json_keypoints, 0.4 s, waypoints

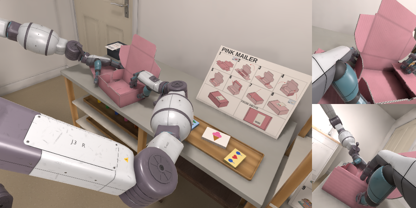R 765 -69 73, 4 66 -75, 6 75 66, 38, tips 21 19 154, 30 77 155, 6 79 155. L 784 134 35, -14 -81 -57, -99 16 1, 119, tips 21 34 140, 30 -154 136, 6 -145 145. Base. Camera 135 -665 641, 64 47 -60, 64 -76 9
{"right": {"points": [760.2, -148.5, 162.7, 763.4, -91.0, 53.5, 766.8, -47.5, 92.0], "thumb": [20.5, 19.5, 153.6], "index": [29.9, 77.4, 154.5], "middle": [5.8, 78.8, 154.8]}, "left": {"points": [800.5, 230.4, 104.0, 715.5, 144.9, 35.5, 852.6, 122.2, 34.6], "thumb": [21.0, 33.9, 140.4], "index": [30.1, -154.3, 136.2], "middle": [5.8, -145.5, 145.5]}, "base": [0.0, 0.0, 0.000]}

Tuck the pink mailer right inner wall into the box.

{"right": {"points": [760.2, -147.2, 161.4, 763.4, -88.0, 53.5, 766.7, -47.0, 90.1], "thumb": [20.7, 22.1, 153.5], "index": [29.9, 76.8, 154.3]}, "left": {"points": [799.8, 229.4, 102.4, 715.3, 143.4, 33.8, 852.4, 120.9, 33.9], "thumb": [21.3, 20.7, 146.5], "index": [29.0, -137.3, 145.0], "middle": [5.8, -135.9, 147.3]}}
